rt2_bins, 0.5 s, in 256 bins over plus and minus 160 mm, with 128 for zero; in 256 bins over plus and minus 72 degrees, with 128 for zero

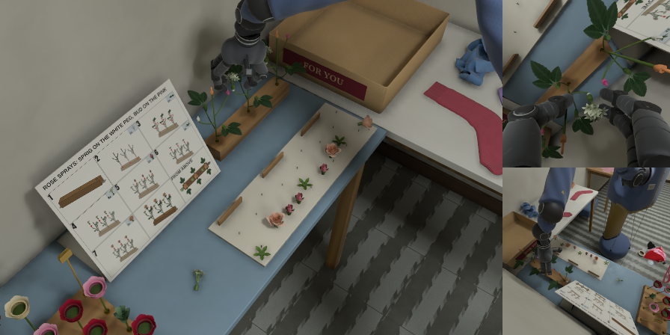R 394 -1082 190, 10 -23 -97, 95 -26 16, 43, tips 0 -34 177, 15 32 178, -15 32 178. Base. Camera 730 -60 1183, -22 -58 -78, -94 35 0

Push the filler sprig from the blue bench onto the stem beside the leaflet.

0 128 128 141 128 128 128 182 128 128 128 128 128 128 128 128 128 128 128 128
